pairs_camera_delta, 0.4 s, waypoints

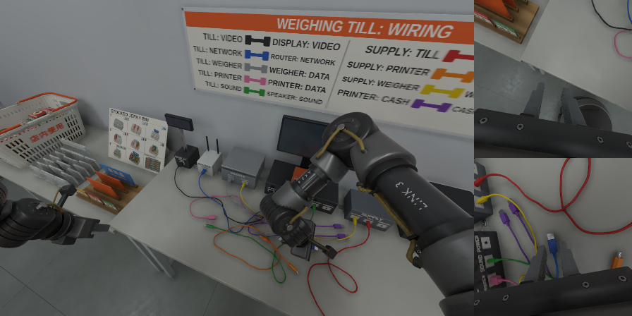R 253 301 631, 50 54 68, -35 84 -41, 23. L -424 212 563, 7 39 92, 99 12 -12, 30. Base. Head 0 42. Camera 686, 0 -74 -67

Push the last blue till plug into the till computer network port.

R: position x=+1 y=+5 z=+12 rotation rx=+3.5 ry=+6.6 rz=-3.6 | L: position x=+0 y=+0 z=+0 | base forward=+0 left=+0 turn_left=+0.0
